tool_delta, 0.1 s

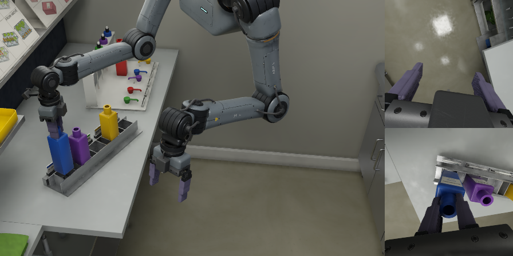R -456 940 1236, 0 100 0, 14 0 99, 28. L -58 888 910, -11 99 -13, -78 0 63, 94. Base. Camera 1183, 1 60 80, 100 -1 0

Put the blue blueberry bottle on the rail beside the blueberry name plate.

R500499513500500500472 L500500500 B500500500
